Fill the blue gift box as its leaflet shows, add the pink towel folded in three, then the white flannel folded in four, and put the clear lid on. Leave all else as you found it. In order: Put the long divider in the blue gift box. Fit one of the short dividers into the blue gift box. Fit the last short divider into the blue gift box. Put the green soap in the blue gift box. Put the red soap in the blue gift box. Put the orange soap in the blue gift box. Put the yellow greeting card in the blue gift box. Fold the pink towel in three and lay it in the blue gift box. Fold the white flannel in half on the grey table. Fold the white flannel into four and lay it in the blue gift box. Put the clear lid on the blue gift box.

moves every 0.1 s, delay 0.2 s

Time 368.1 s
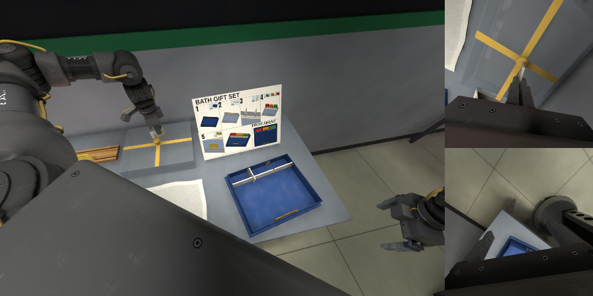C554 R621633271500600500458500409110e653540226 L429636366500600500450500587003e382547335 E525554

L552500473500483499500e537497524
L553500476499481500500e546492526
L553500478499480500500e553491525
L554499480500480500500e557491523
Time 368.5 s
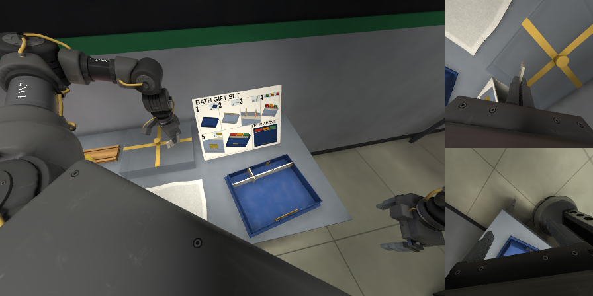C554 R621633272500600500458500409110e654541226 L449636355500600501432499573003e394545344 E525554

L555499482500481499500
L555501483500482499500
L555500484500482500500
L555500484500482500500
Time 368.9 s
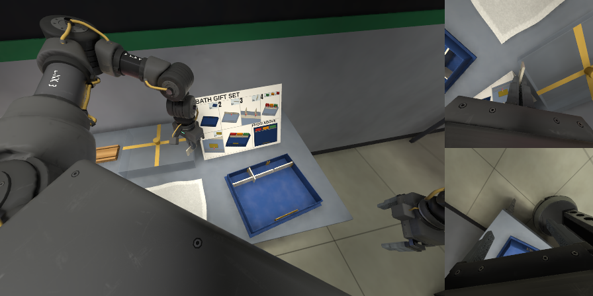C554 R621632271500600500458500409110e653540226 L470635346500600501415500553003e416541353 E525554

L556499485500481500500e563499504
L556499486500481499500e562488499
L556500488500480499500e561489495
L556500491500481500500
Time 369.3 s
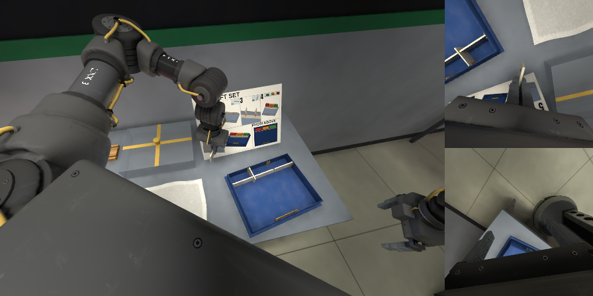C554 R621632271500600500458500409110e653540226 L493635340500600501405499530003e440542357 E525554

L557500493500482500500
L556500497500484499500
L556500500500484499500
L556499503500484499500
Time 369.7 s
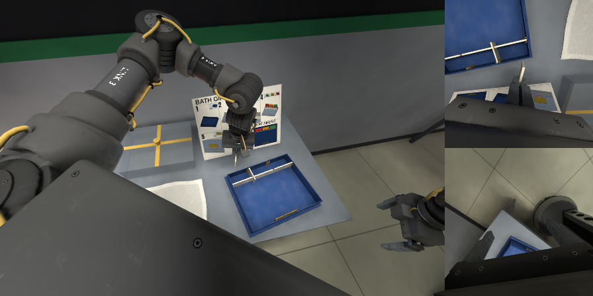C554 R621633272500600500458500409110e653540226 L515636336499600500400499504003e464541355 E525554

L557500505501483500500
L556504507501482500500
L553511508501481500500
L540526507501487499500
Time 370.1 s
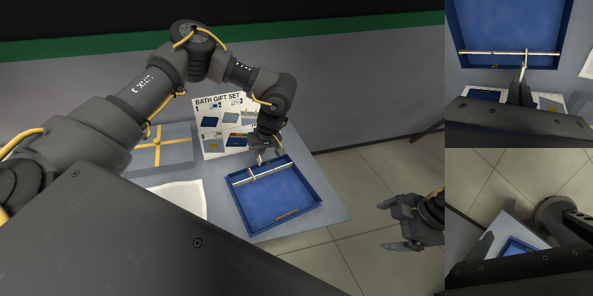C554 R621633271500600500458500409110e653540226 L538636337500600500402500481003e484543348 E525554

L524538505e526525483
L509536503e514523491
L502524502
L499513500
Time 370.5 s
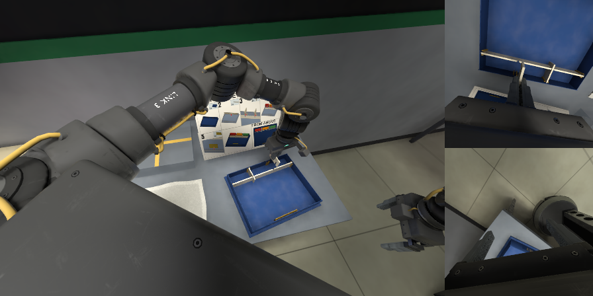C554 R621633272500600500458500409110e653540226 L555645340499600500407499463003e499552339 E525554

L499506500500500500500
hold
hold
hold
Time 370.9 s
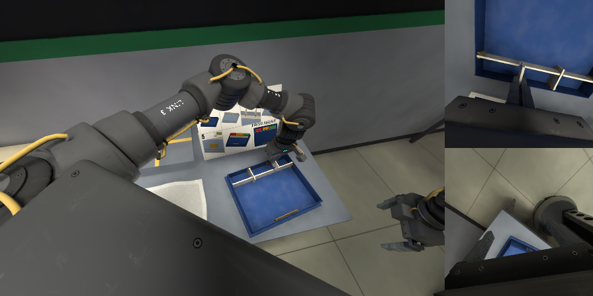C554 R621633271500600500458500409110e653540226 L556652340500600501407500464003e501556337 E525554

hold
L500505500
L500510500501500499500
L500514500
L500514501
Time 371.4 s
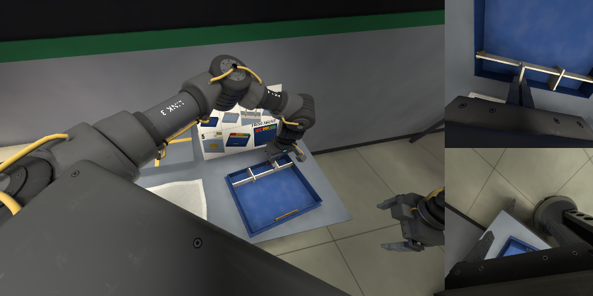C554 R621633271500600500458500409110e653540226 L556652340500600501407500464003e501557337 E525554

L500515500
L500515500
L500513500
L500512500
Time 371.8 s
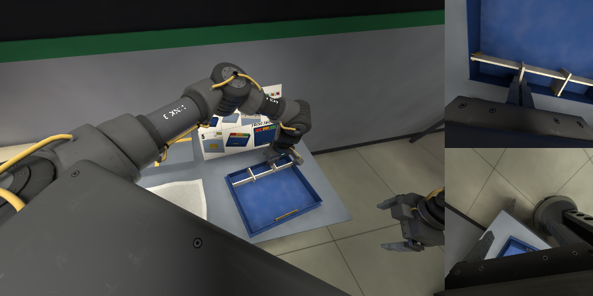C554 R621633271500600500458500409110e653540226 L556658340500600501407501464003e501561337 E525554

L500511500
L499510500
hold
hold
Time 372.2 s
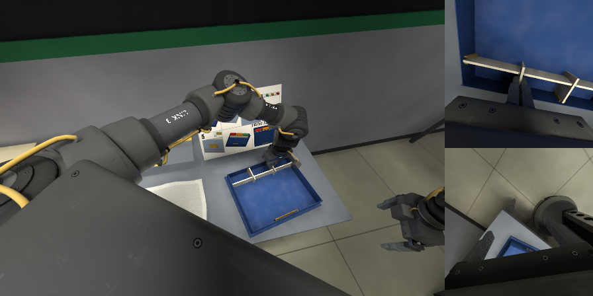C554 R621633271500600500458500409110e653540226 L556663340501600502407501464003e502565335 E525554

L500502499
hold
hold
L500502499500500500523
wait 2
